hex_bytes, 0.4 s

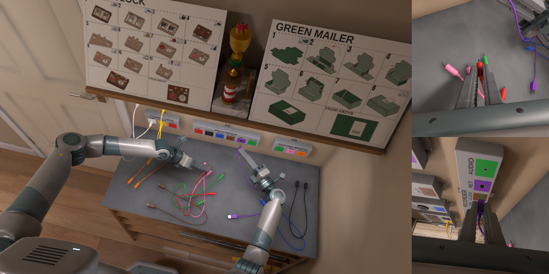R 214 1162 636, -53 -1 85, -1 100 0, 12. L 55 1219 578, 75 66 0, 50 -57 -65, 11. Base. Camera 1285, 4 85 52, 100 -4 0

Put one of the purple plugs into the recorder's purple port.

83D806836800800800FF8800800800800800800FFB800800800
